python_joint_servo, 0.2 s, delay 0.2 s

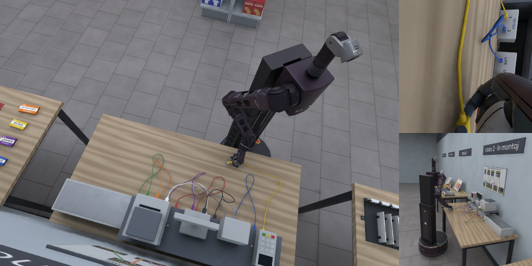R joints -45 17 -14 100 -66 -60 57, 125 -315 805, -16 -70 -70, 98 -22 0, 4, tips 15 26 91, 16 49 92, 5 36 58, -8 34 52, -17 33 47. Torso joints 841. Base. Camera 426 -771 2210, -36 23 -90, 43 90 6
arm.servo_j([-0.784, 0.288, -0.238, 1.740, -1.151, -1.050, 1.003])
arm.gripper.move(0.004)
arm.move_thumb(0.015, 0.026, 0.091)
arm.move_index(0.016, 0.049, 0.092)
arm.move_middle(0.005, 0.036, 0.058)
arm.move_ring(-0.008, 0.034, 0.052)
arm.move_little(-0.017, 0.033, 0.047)
torso.move(0.841)
base.move(0.000, 0.000, 0.000)

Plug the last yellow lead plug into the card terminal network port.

arm.servo_j([-0.897, 0.427, -0.261, 1.923, -1.174, -0.998, 0.920])
arm.gripper.move(0.000)
arm.move_thumb(0.016, 0.039, 0.084)
arm.move_index(0.018, 0.036, 0.084)
arm.move_middle(0.005, 0.036, 0.054)
arm.move_ring(-0.008, 0.033, 0.049)
arm.move_little(-0.018, 0.033, 0.043)
